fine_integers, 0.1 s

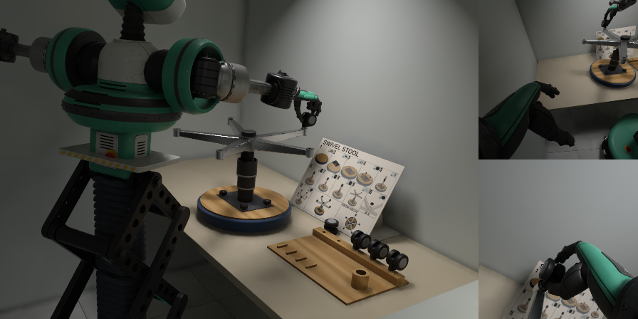R 763 -257 368, 34 -13 -93, 79 -50 36, 46, tips 16 17 124, 22 73 125, 7 83 126, -10 43 56, -22 42 51. L 372 521 375, -15 -46 -88, -95 30 1, 93, tips 15 7 124, 24 -101 125, 6 -101 125, -10 -40 66, -21 -39 59. Base. Camera -1068 -913 761, 85 44 -29, 47 -88 5
76342,-25677,36768,24751,13840,3384,4599,1633,1680,12437,2182,7294,12494,702,8264,12581,-1038,4321,5570,-2197,4215,5087,37210,52083,37476,16041,-21769,3994,9301,1497,719,12421,2359,-10066,12537,642,-10098,12546,-969,-4040,6571,-2145,-3895,5939,0,0,0

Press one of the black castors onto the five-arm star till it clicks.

75749,-26362,39729,24821,13645,3478,5866,1586,851,12333,2237,8149,12494,702,9022,12530,-1038,4221,5720,-2197,4165,5287,37172,52068,37494,16042,-21772,3997,9307,1517,760,12453,2361,-10088,12480,671,-10168,12486,-971,-4045,6526,-2126,-3888,5941,7,9,1
